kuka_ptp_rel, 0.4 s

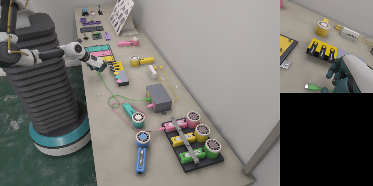R joints -40 43 123 8 -42 63, 298 -348 40, 9 23 -97, 93 -38 0, 11, tips 17 29 107, 18 66 108, 6 43 74, -10 41 66, -21 40 59. Torso joints 411. Base. Camera -9 -1334 729, 40 64 -66, 85 -52 1

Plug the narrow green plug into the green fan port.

PTP_REL {A1 4.03, A2 -2.43, A3 -3.73, A4 14.39, A5 3.13, A6 -23.39}
GRIP(11.0)
